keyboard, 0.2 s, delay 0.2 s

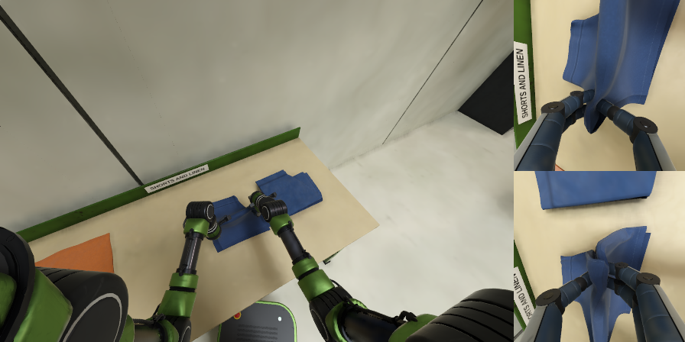R -11 874 444, -17 96 24, 51 29 -81, 4, tips 0 -11 144, 12 10 145, -12 9 146. L -190 874 351, -13 90 43, 45 43 -78, 4, tips 0 4 142, 12 -13 148, -12 -20 144. Base. Head 4 53. Camera 1837, 0 80 60, 100 0 0

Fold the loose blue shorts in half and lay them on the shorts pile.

R> a1 r5 w1 x4 L> r4 w1 x4
